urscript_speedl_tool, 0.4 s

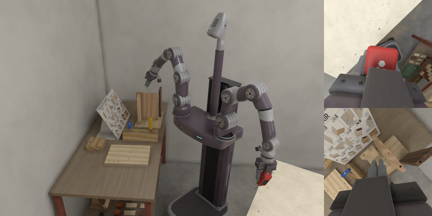R -123 775 1946, -40 87 29, 60 1 80, 6. L 544 965 1061, 0 100 0, -100 0 -2, 46. Base. Camera 1908, 0 45 89, 100 0 0

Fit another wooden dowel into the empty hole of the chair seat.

speedl(in_tool([-0.067, 0.158, 0.027, -0.08, 0.00, 0.15]), a=5) # right
rq_move(255) # right
speedl(in_tool([0.000, -0.001, 0.000, 0.00, 0.00, 0.00]), a=5) # left
rq_move(158) # left
set_base([0.000, 0.000, 0.000])
